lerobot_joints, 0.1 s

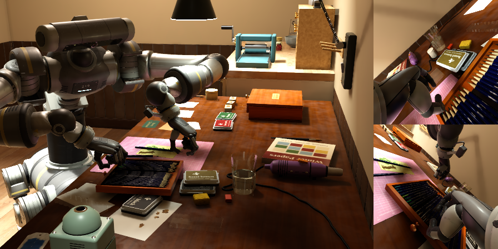R joints 118 52 -75 114 92 -47 -10, 683 -56 48, -2 22 -98, 38 90 19, 10, tips 14 24 90, 14 56 91, 5 36 62, -8 34 56, -18 33 50. L joints 141 44 -98 120 55 -93 115, 723 149 54, 3 -10 -99, -80 -60 3, 10, tips 14 -23 90, 14 -55 92, 5 -36 62, -8 -34 56, -18 -33 50. Torso joints 40. Camera 1783 -490 545, -81 50 -30, 53 85 -1
{"right_j1.pos": 118.5, "right_j2.pos": 51.9, "right_j3.pos": -75.4, "right_j4.pos": 114.4, "right_j5.pos": 91.8, "right_j6.pos": -47.0, "right_j7.pos": -10.1, "right_grip.pos": 12, "right_thumb_x.pos": 14.1, "right_thumb_y.pos": 23.5, "right_thumb_z.pos": 90.2, "right_index_x.pos": 14.4, "right_index_y.pos": 55.6, "right_index_z.pos": 91.5, "right_middle_x.pos": 5.3, "right_middle_y.pos": 36.2, "right_middle_z.pos": 62.1, "right_ring_x.pos": -8.1, "right_ring_y.pos": 34.0, "right_ring_z.pos": 55.6, "right_little_x.pos": -18.0, "right_little_y.pos": 32.7, "right_little_z.pos": 49.9, "left_j1.pos": 141.1, "left_j2.pos": 44.2, "left_j3.pos": -97.9, "left_j4.pos": 119.6, "left_j5.pos": 54.6, "left_j6.pos": -93.3, "left_j7.pos": 114.8, "left_grip.pos": 12, "left_thumb_x.pos": 14.1, "left_thumb_y.pos": -23.3, "left_thumb_z.pos": 90.3, "left_index_x.pos": 14.4, "left_index_y.pos": -55.5, "left_index_z.pos": 92.0, "left_middle_x.pos": 5.1, "left_middle_y.pos": -36.5, "left_middle_z.pos": 62.3, "left_ring_x.pos": -8.2, "left_ring_y.pos": -33.6, "left_ring_z.pos": 55.7, "left_little_x.pos": -18.0, "left_little_y.pos": -32.9, "left_little_z.pos": 50.0, "t1.pos": 40.4}

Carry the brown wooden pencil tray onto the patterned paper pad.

{"right_j1.pos": 118.3, "right_j2.pos": 55.0, "right_j3.pos": -75.1, "right_j4.pos": 110.8, "right_j5.pos": 92.3, "right_j6.pos": -45.0, "right_j7.pos": -6.2, "right_grip.pos": 12, "right_thumb_x.pos": 14.2, "right_thumb_y.pos": 23.4, "right_thumb_z.pos": 90.2, "right_index_x.pos": 14.0, "right_index_y.pos": 55.7, "right_index_z.pos": 92.0, "right_middle_x.pos": 5.3, "right_middle_y.pos": 36.3, "right_middle_z.pos": 62.1, "right_ring_x.pos": -8.1, "right_ring_y.pos": 34.0, "right_ring_z.pos": 55.7, "right_little_x.pos": -17.7, "right_little_y.pos": 32.7, "right_little_z.pos": 50.1, "left_j1.pos": 140.8, "left_j2.pos": 42.3, "left_j3.pos": -98.1, "left_j4.pos": 119.5, "left_j5.pos": 55.9, "left_j6.pos": -98.1, "left_j7.pos": 123.4, "left_grip.pos": 13, "left_thumb_x.pos": 14.1, "left_thumb_y.pos": -23.2, "left_thumb_z.pos": 90.3, "left_index_x.pos": 14.5, "left_index_y.pos": -56.2, "left_index_z.pos": 91.4, "left_middle_x.pos": 5.1, "left_middle_y.pos": -36.4, "left_middle_z.pos": 62.3, "left_ring_x.pos": -8.3, "left_ring_y.pos": -33.7, "left_ring_z.pos": 55.9, "left_little_x.pos": -17.6, "left_little_y.pos": -32.2, "left_little_z.pos": 50.1, "t1.pos": 41.1}
